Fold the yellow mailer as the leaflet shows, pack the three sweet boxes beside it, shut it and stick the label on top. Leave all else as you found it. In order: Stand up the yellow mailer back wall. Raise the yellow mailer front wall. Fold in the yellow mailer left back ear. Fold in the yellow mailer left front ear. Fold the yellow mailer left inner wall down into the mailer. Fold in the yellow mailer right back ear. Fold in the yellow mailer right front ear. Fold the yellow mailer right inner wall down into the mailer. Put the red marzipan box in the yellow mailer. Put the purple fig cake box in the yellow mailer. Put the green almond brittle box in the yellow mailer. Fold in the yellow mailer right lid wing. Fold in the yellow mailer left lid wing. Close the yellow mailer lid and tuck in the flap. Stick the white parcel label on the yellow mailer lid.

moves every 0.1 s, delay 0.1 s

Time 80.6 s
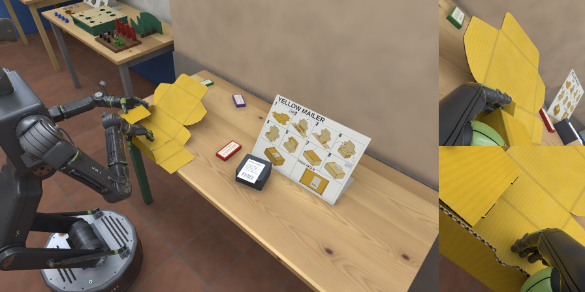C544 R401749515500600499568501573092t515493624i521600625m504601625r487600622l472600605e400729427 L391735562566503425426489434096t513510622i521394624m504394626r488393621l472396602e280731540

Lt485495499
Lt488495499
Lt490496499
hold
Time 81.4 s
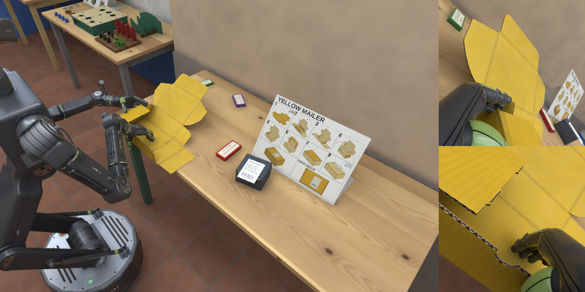C544 R401750515500600500568500573092t515493624i521600625m504600625r487600622l472600605e400729427 L390734563566504425426490434096t511509623i521394624m504394626r487394622l472396602e279731540

Rt500501500 L494490511t498498500
Rm501495502 L490495516t501499500r500499499
L489500519503499503500t503500500e492491513
Rt500499500 L491503520507498510500
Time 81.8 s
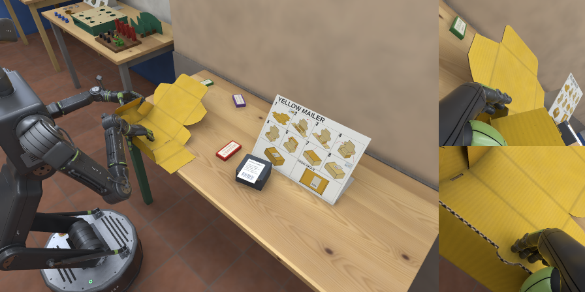C544 R401750515501600501568499573090t515495625i521600625m504600625r487600622l472600605e400729426 L385731570566506425426491433096t510508623i521394624m504394626r487393622l472396602e277728545

L493504521509498514500t502502501
L494504520509497515500t502503501
L496504520508497513500t502503500
L500504517505499510500t503502500
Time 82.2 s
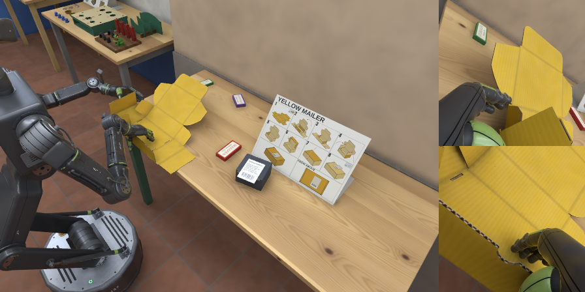C544 R401750515501600501568498573092t515493625i521600625m504600625r487600622l472600605e400729426 L383733578566527429430485430096t512510623i521394624m504394626r487393621l472396602e272721553

L504504516502500508500t503502500
Rt500500499 L505503516502500506500
L504502512501500505500
Rm501496502 L502501505
